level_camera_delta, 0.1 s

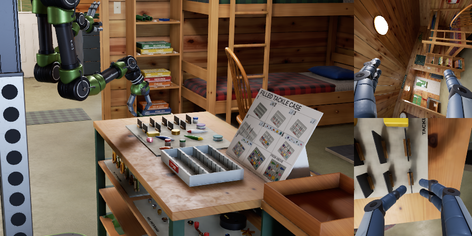R -170 638 2444, -5 100 -2, -93 -6 -36, 26, tips 0 -22 146, 12 21 147, -12 21 147. L -421 240 2963, 35 -29 89, 10 96 27, 126, tips 0 75 145, 12 -74 147, -12 -74 147. Base. Camera 718, 0 26 97, 100 -1 0

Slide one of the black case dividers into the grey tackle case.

R502514503501500500501t500499500i500500500m500500500 L500500500i500500500m500500500 B500500500
